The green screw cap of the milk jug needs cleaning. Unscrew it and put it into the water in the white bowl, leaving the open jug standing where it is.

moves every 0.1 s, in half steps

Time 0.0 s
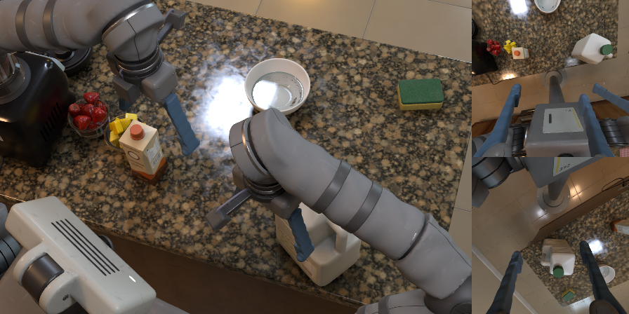C559 R493771379500600500424500565124e557740337 L450747415500600500576500435124e374713431

hold
R508504497504506502500 L508504499
R521508494508518507500 L522510498
R545518487517538517500 L551524494500498500500
R574528480526560528500 L581538490
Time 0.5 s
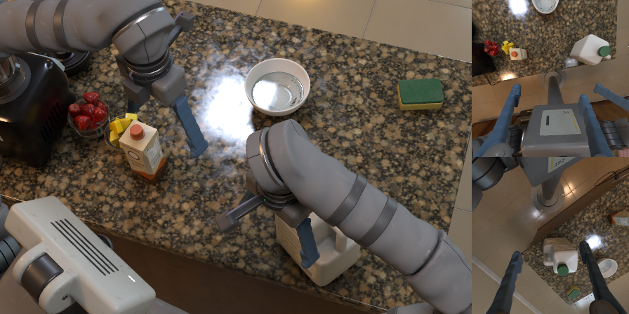C559 R498773378494600507434491574124e561744333 L455749414500600500577499436124e377713431

R596540475531578540500 L605552486500496500500
R608548472532588551500 L620560483500496500500
R612554474528590560500 L624564483500494500500
R612558476525588566460 L625568485500496498460
R608566484519586572460 L623570485500496498460
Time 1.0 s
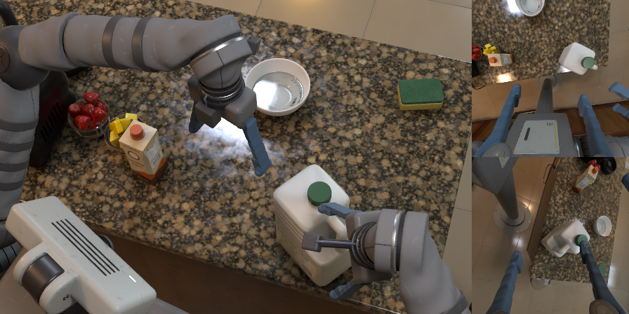C559 R521784373469587538499460592124e567773291 L480762411500600499579500438124e400718430

R603574494514582577460e407576296 L623574485502496498460
R585586510512578583500e408556341 L621576485502494498500
R566598529509572589460 L619580487502494498460
R535598547505564589460 L611576488500496498482
R508588557502554584476 L599572489500496498500
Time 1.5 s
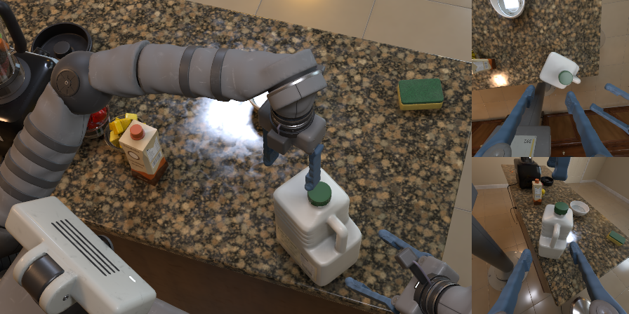C559 R535802378449558564565478572084e551785258 L505778409499600500581500441068e423728424

R490568553501540570500 L581560492
R483546541500526552500 L557544494
R484528527500516532500 L534526497
L516512499
hold
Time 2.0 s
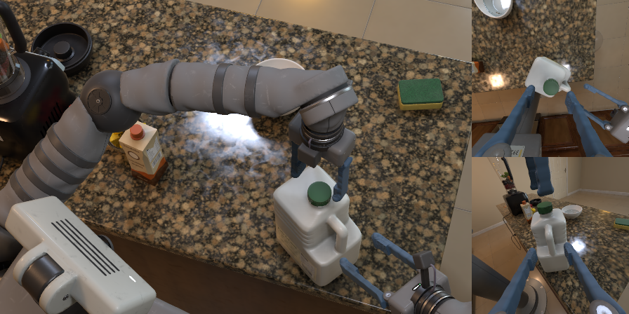C559 R532810385445543572580500561060e549786257 L515785407500600500581500442068e433735419

hold
hold
R498500502
R495504508 L500504500
R489510517 L502508500
R479520533502500500500 L504516498
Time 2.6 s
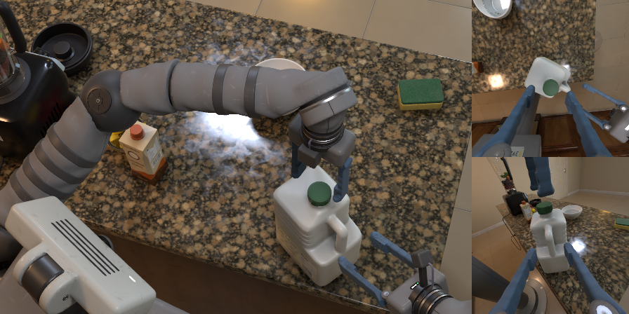C559 R531811386445542572580500560060e550786257 L515786408500600500581500442068e433735420

R468528546 L504524498
R464530551 L504530498
R464528549 L502532500
R471524538 L502534500
R480516527 L500534500
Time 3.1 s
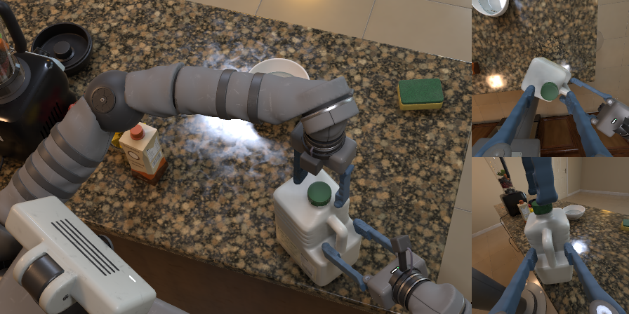C559 R524817395445542572579500561060e555785265 L516792407500600500581500442068e434738421

L500532500500498500500
R496504506500500498460 L500528500
R498502502500500498460 L500520500
R500500500500500500460 L500514500
hold
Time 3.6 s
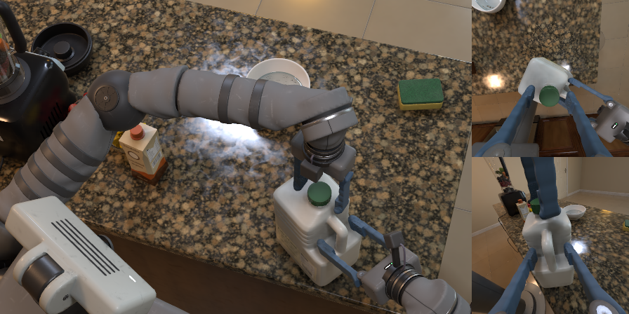C559 R523818397445542572580499561059e557785267 L516797407500600500582500443068e434740424

R500500500500500500460
R500500500500500500461
hold
hold
hold
hold
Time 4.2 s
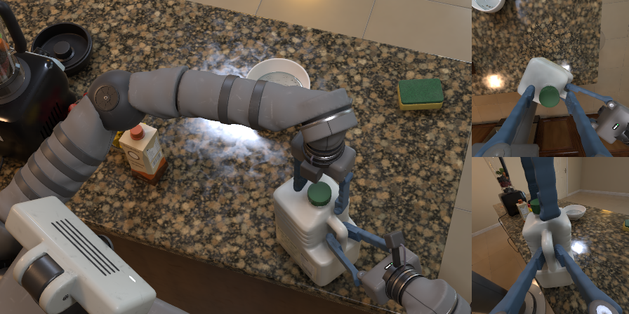C559 R523818397445542572580500561019e557785267 L516798407500600500582500443068e434741424

hold
hold
hold
hold
L500500500500500500460
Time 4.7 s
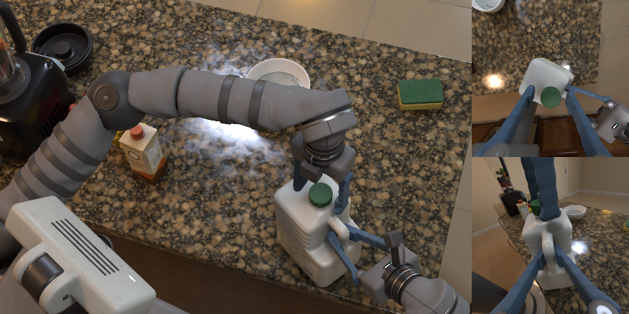C559 R523818398445542572579500561011e557785267 L515798407500600500582500443068e434741424

L500500500500500500460
L500500500500500500460
hold
L502500500500500500460
L500500500500500500460
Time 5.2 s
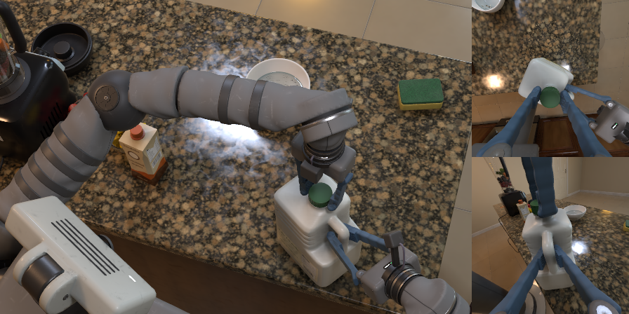C559 R523818398445542572579500561011e557785267 L516798407500600500582500442040e434741424

L500500502500500500490
L500500502500500500490
L500500502500496500490
L500500502502478500500
L500500502502454500500
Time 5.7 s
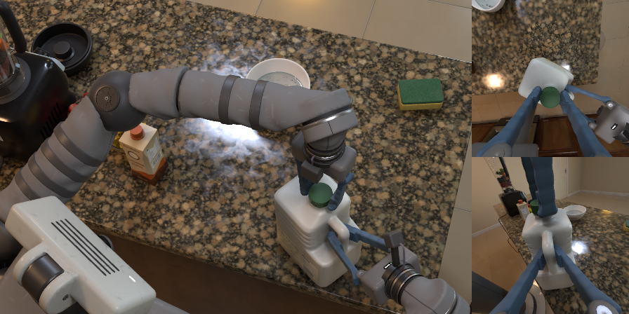C559 R523818398445542572579500561011e557785267 L516798407500600500583500444040e434741423

L500500502502420500500e499508508
L500498506502392498500
L500498506500372498500
L502498506502360498500
L502498506502356500500
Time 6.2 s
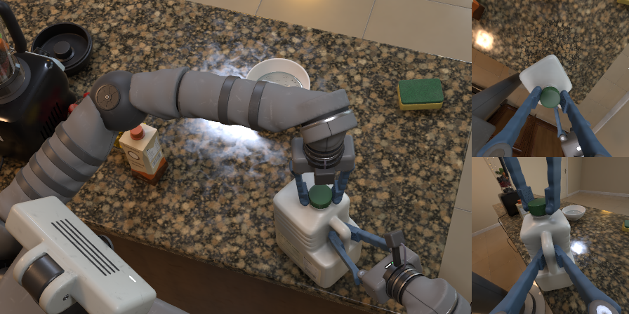C559 R523818398445542573580499560011e557785267 L515798407500600500599500513040e434742425

L502498506502356498500
L504498506502358498500
L504500504502358498500e504512506
L504500504502358498500e504514506
L504500504502356498500e504514506
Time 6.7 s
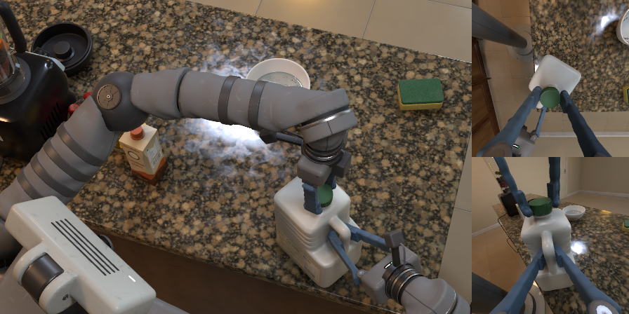C559 R523818398446542573580499560011e557785267 L515797407500600499540501592040e435744425

L504500506502356498500e504512504
L504498506502356500500e504512504
L504500506502358500500
L504500506502358500500
L502500506502356500500
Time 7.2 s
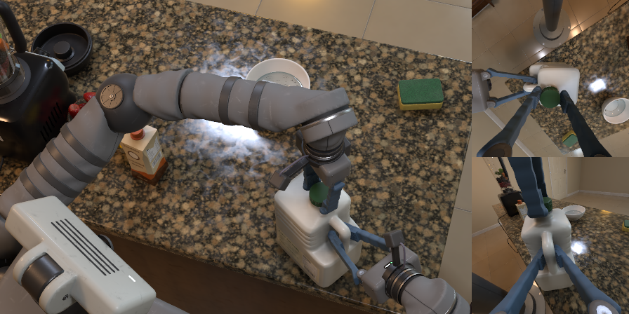C559 R523818398446542573580499560011e557785267 L515797407500600499442501582040e436747426

L502500506502356500500
L501500508502356500500
L501498508502356500500e506518504
L501498508502356500500e506520504
L501498508502356500500e508520505
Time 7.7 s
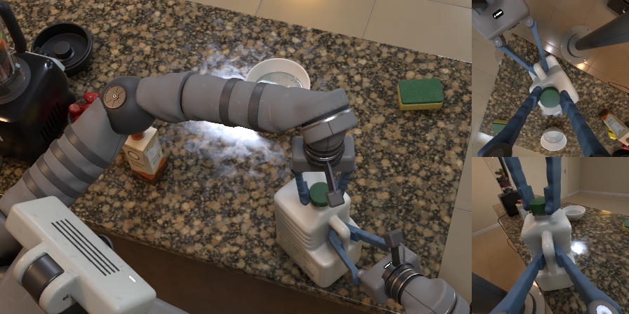C559 R523818398445542573580499560011e557785267 L516797406500600500400500492040e437750427

L499498508502356500500e506518502
L499496508502360500500e506516502
L499496508500372500500
L499496508500388500500
L499492508500410500500
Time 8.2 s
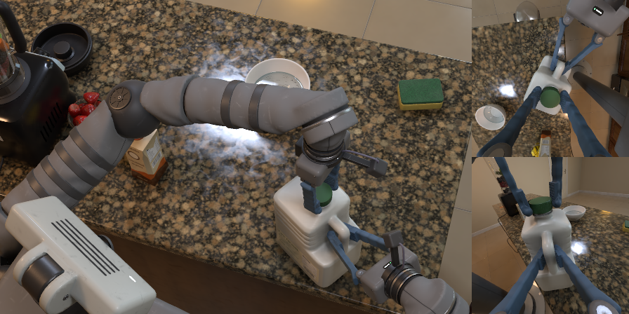C559 R523818398445542573580499560011e557785267 L516797407500600500449500414040e438754428

L500490506502432500500
L500494506502458500500
hold
hold
hold
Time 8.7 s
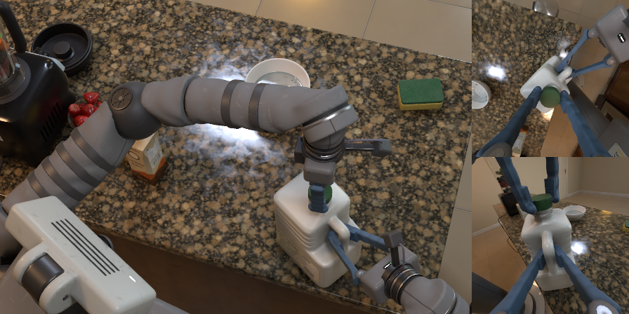C559 R523818398445542573580499561011e557785267 L516796407500600500477500403040e438754428

hold
R500500500500500500500
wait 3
R500500500500500500540 L500492506
R500500500500500500540 L500486506
R500500500500500500540 L499480508
R500500500500500500540 L497474514
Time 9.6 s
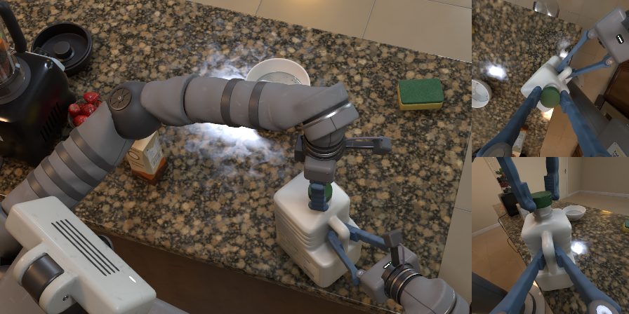C559 R523818398445542573580499560013e557785267 L516794407500600500477500403040e438753427

R500500500500500500540 L493464542
R500500498500500500526 L487458569
R507496490 L482470599500500496500
R516490479 L477488617502500494500
R527480466498500500500 L476510627503500492500
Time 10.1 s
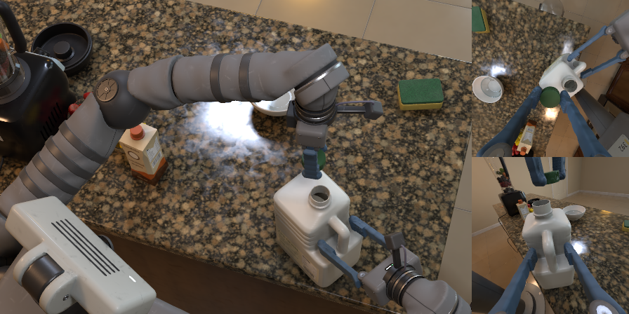C559 R524817396445542573580499560060e556785266 L513788422502600500478501403040e433748431

R536472453 L476524629505500492500
R544466443 L476534629505498492500
R545464437 L476538627505496492500
R543466439 L477542625503488492500
R540470447 L477546623501480492500
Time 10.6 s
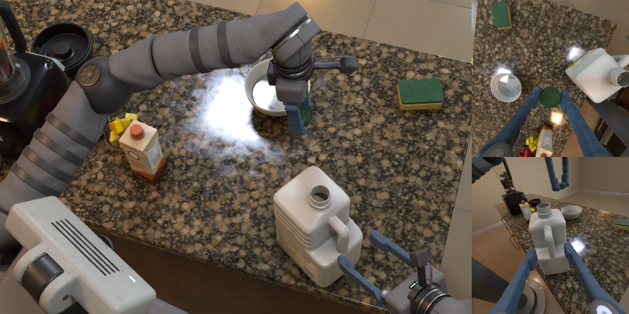C559 R533811385446542573580499560060e549785256 L508794449508600503480504402040e423754442

R529476460 L477552621501474492500
R522484474 L477556621501470490500
R511492485 L479560619501470490500
L479566617501470490500
L482572611499470490500
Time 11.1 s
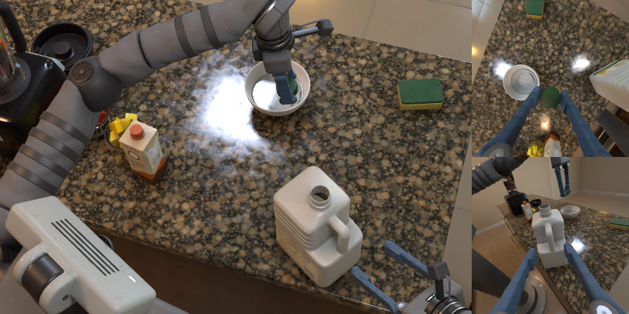C559 R537807379445542572580499560060e546785253 L503806474513599504501504400040e417763449

L482578607499470492500
L482584601498470494500
L485590595498472496500
L488590581498474498500
L491584568498476498500
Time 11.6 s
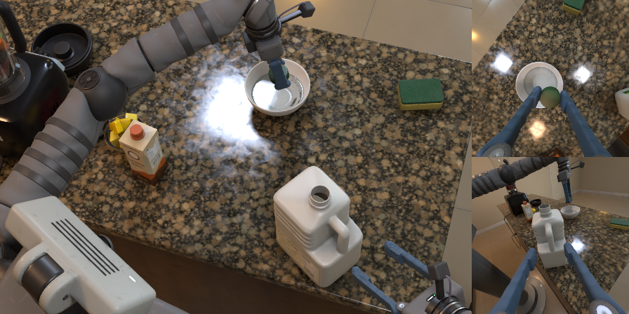C559 R537807379445542572580500560060e546785253 L499824495516599505522501402040e417774451

L494566548500482498500
L496546530500488498500
L499524516
L500512506500496500500
hold
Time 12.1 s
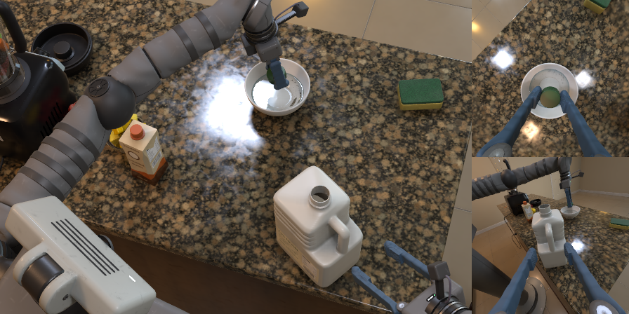C559 R537807379445542572580500561060e546785253 L498834502517598505530500405040e419779450

hold
hold
L500510500
L502522502
L504544502
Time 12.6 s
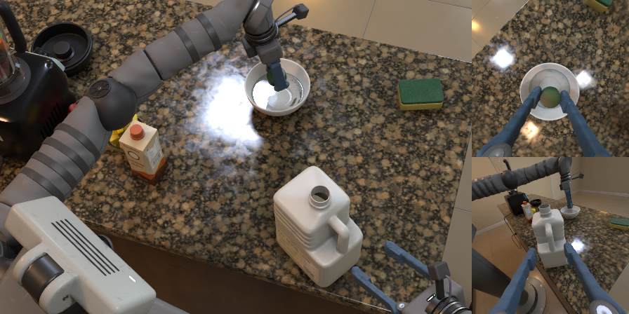C559 R537807379445542572580500561060e546785253 L498836502517598506531500405040e420780450

L506562502
L506572502
L506570504
L504554502
L504538502500500500516
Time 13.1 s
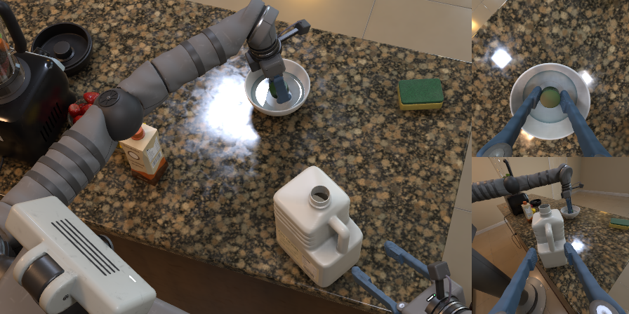C559 R537807379445542572580500561060e546785253 L499849502517598505531500405040e422787448

hold
hold
L502502500
hold
hold
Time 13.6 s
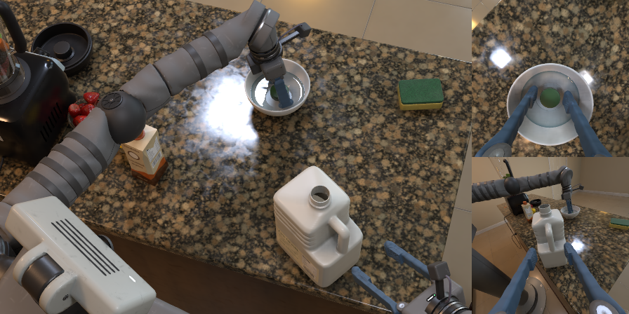C559 R537807379445542572580500561060e546785253 L499851502516599505531500405056e423788447

hold
hold
L498486500
L496468500
L492438499
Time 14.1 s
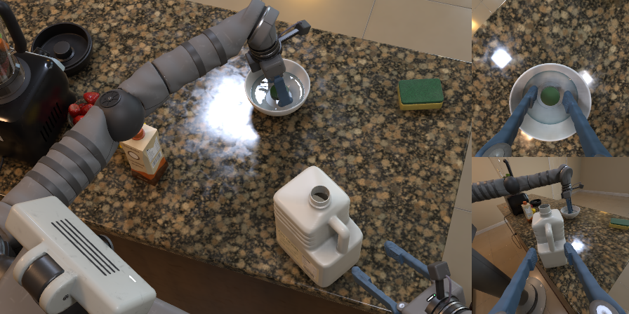C559 R537807379445542572580500561060e546785253 L499848503516598505531500405056e422787448

L490412497
L486390495e479450512
L484382495
L486386495500500500500
L486398495
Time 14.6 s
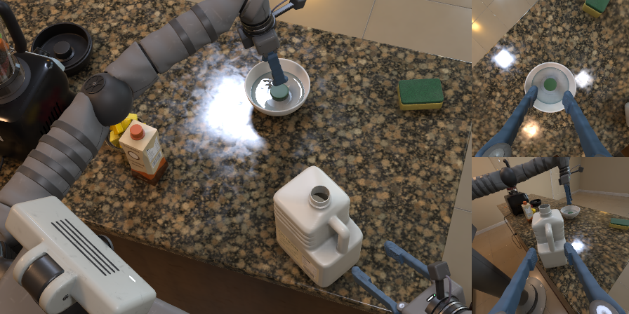C559 R537807379445542572580500561060e546785253 L496825502517598506531500405056e419777450

L490422495
L492448497
L496472498
hold
hold
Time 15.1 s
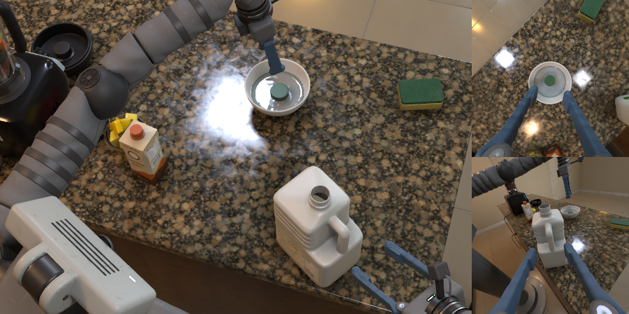C559 R537807379445542572580500561060e546785253 L495816501517598506531500405056e418770449

hold
hold
hold
hold
hold
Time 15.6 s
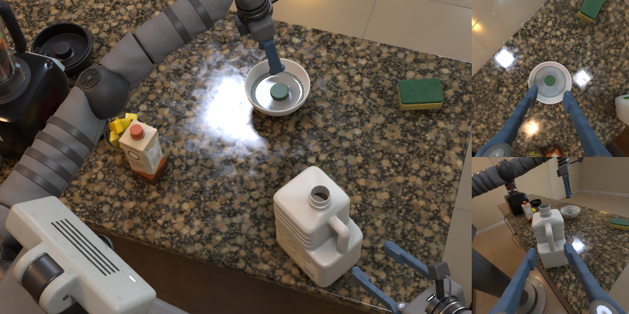C559 R537807379445542572580500561060e546785253 L495816501517598506531500405056e418770449

hold
hold
hold
hold
hold
